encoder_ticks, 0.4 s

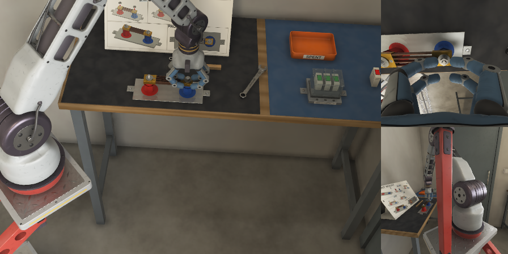R joints 0 36 110 0 34 43, 787 1 911, 0 0 -100, 73 -68 0, 19, tips 18 -18 130, 18 17 130, -18 17 130, -18 -17 131. Torso joints 452. Base. Camera 66 -836 2095, 41 46 -78, 77 -63 3
2046,2455,3301,2045,2434,2543,19,18,-18,130,18,17,130,-18,17,130,-18,-17,131,452,0,0,2048

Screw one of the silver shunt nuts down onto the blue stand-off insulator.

2052,2470,3270,2048,2451,1947,19,18,-18,130,18,18,130,-18,17,130,-18,-17,131,452,0,0,2048
